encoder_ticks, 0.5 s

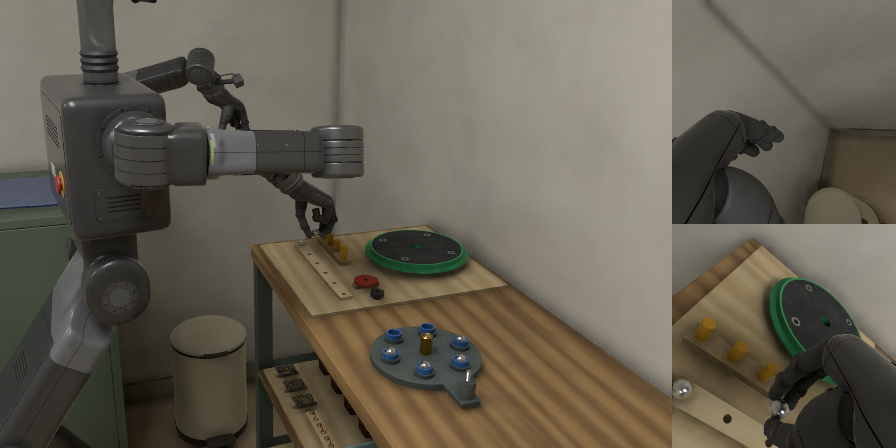R joints 88 10 -106 103 -136 86 -71, 448 36 83, 5 -1 -100, 99 -13 5, 14, tips 15 33 124, 23 62 125, 6 61 125, -10 41 58, -21 41 52. L joints 33 80 -18 123 56 -92 64, 400 429 224, 0 0 -100, -85 -53 0, 96, tips 15 12 123, 21 -106 124, 4 -106 125, -13 -107 122, -28 -104 102. Torso joints 353. Base. Camera -253 -1316 668, 46 82 -35, 88 -48 3
3045,2158,846,3224,506,3028,1242,14,15,33,124,23,62,125,6,61,125,-10,41,58,-21,41,52,2420,2955,1847,3451,2688,997,2773,96,15,12,123,21,-106,124,4,-106,125,-13,-107,122,-28,-104,102,353,0,0,2048

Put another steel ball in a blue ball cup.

3081,2380,827,3352,508,3007,1231,0,16,39,122,23,58,124,6,59,124,-10,42,58,-21,41,53,2418,2956,1848,3450,2689,1000,2772,96,15,12,123,21,-106,124,4,-106,125,-13,-107,122,-28,-104,102,353,0,0,2048
